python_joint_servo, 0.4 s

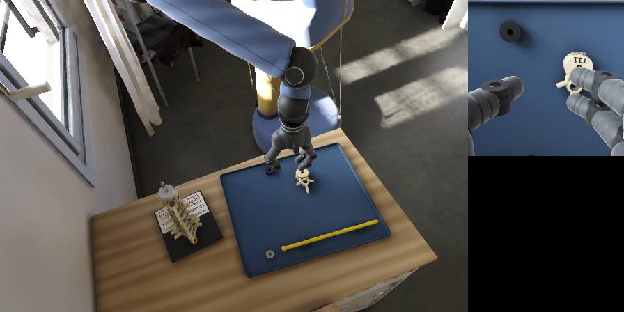R joints 17 116 -31 122 -67 14 61, 431 -691 103, 0 -1 -100, 60 80 -1, 47, tips 0 -35 177, 15 34 178, -15 34 178. Torso joints 504. Base. Camera 742 -1154 935, -46 37 -81, 74 67 -11
arm.servo_j([0.303, 2.021, -0.545, 2.131, -1.174, 0.236, 1.067])
arm.gripper.move(0.047)
arm.move_thumb(0.000, -0.035, 0.177)
arm.move_index(0.015, 0.034, 0.178)
arm.move_middle(-0.015, 0.034, 0.178)
torso.move(0.504)
base.move(0.000, 0.000, 0.000)

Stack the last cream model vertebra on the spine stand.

arm.servo_j([0.229, 1.940, -0.443, 2.158, -1.210, 0.175, 1.153])
arm.gripper.move(0.046)
arm.move_thumb(0.000, -0.035, 0.176)
